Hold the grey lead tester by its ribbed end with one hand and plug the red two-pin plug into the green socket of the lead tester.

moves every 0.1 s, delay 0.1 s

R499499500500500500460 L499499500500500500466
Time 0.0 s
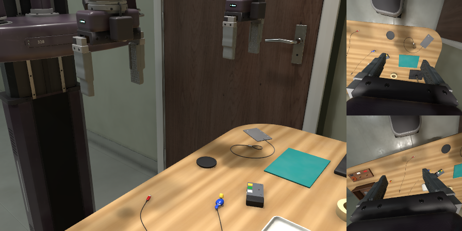C522 R469540389501600500572500569094e427433412 L538537448500600500573500569094e498428472

R501504501500503500460 L499502494500502500500
R505511503500507500460 L499506483499506499500
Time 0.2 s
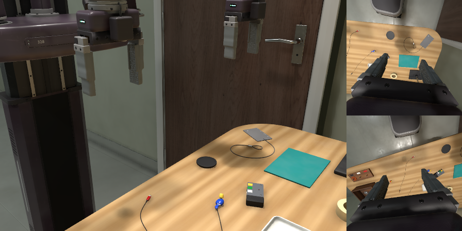C522 R469540389501600500573500569073e427433412 L538537448500600500573500569070e498428472

R508521504500512500466 L499513470498512498500
R510530504500516500500 L500520460497516498500
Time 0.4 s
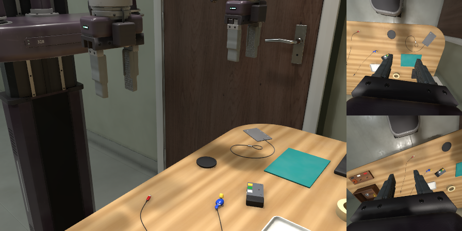C522 R470542389500600500576500565050e429434411 L538538445500600500575500566060e499430470

R511535504500519500500 L500526455497519498500
R510537505500520499500 L499530454497520498500
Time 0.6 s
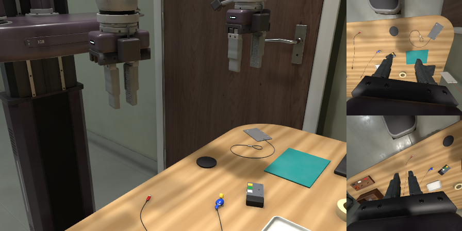C522 R473550390500600500585500553024e433438410 L539544434501600498584500554060e501434465

R508537505499521499500 L499532456496519498500
R507538505499521499500 L499534459495519498500
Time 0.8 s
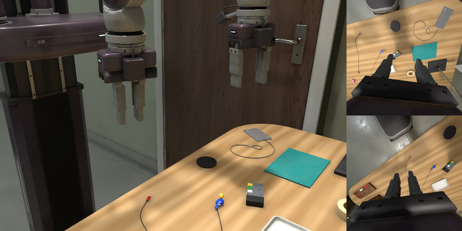C522 R476559391500600500592500540024e438444409 L539551424502600496591500541060e503440458

R507538504500520499500 L499536461495520499500
R506538503500520500500 L499539462495520499500
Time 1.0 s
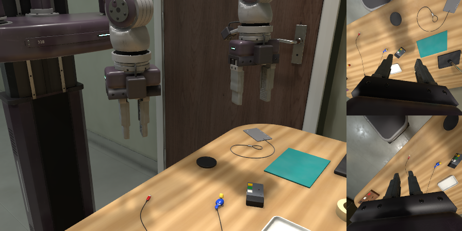C522 R477565392500600499596500529024e442450408 L539556417502600494595500531060e505447453

R505538503500521500500 L499541464495519499500
R504538503499520499500 L499542467495519499500
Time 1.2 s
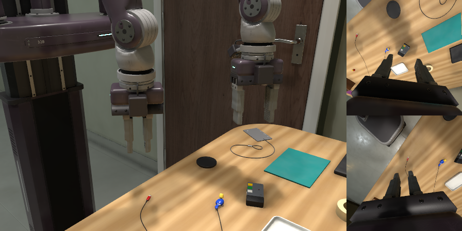C522 R479575393499600500599501510024e446457407 L539567407501600490599501513060e507455447

R504538503499520499500 L498544471496519499500
R503538502500520499500 L498546474496519499500
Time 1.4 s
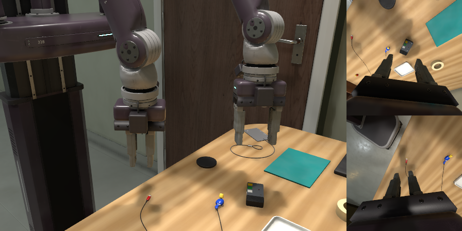C522 R480583393499600500600501495024e449463406 L539576400499599488600501499060e508465443

R502535502500517499500 L498543479495517500500
R501530501499513499500 L498539485496513500500
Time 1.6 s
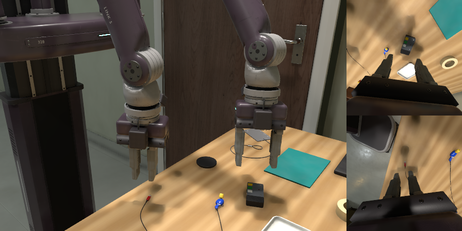C522 R481589393499600500599501484024e452471406 L539584396498599486599501489060e509476440

R500522501499508499500 L499530490497507499500
R500515501 L499521494
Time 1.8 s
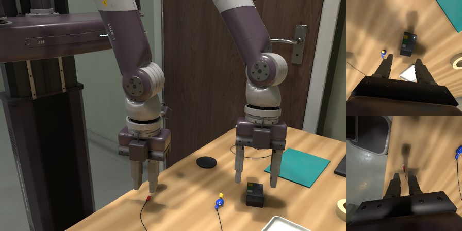C522 R481598394499600500596501473024e453477406 L539594392496599484597501477060e509486438

R499508501 L500511497
hold
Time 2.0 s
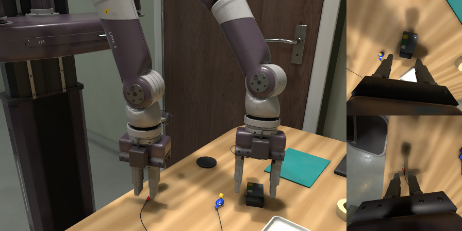C522 R482600394499600500596500472024e454480405 L539598391496599483597500476060e509491438

R499500500
L499499501500500500500
hold
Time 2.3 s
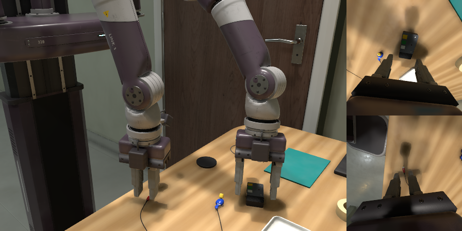C522 R481601394500600500596500472024e454481405 L539599391496598483597500477060e509493438

hold
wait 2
R499498501 L498498501
